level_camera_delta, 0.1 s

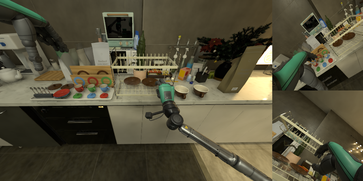R 127 296 444, -6 37 93, -2 -93 37, 24, tips 15 27 125, 23 66 125, 6 67 125, -10 40 66, -22 39 59. L -250 75 282, 0 99 17, 0 17 -99, 96, tips 15 12 123, 21 -106 124, 4 -106 125, -13 -107 122, -28 -104 102. Base. Head 0 30. Camera 472, 0 58 81, 100 0 0

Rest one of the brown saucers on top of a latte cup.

R499512517497500499496t500504499i500499500m500498500r500500500l500500500 L500500500 B500500500 E500500
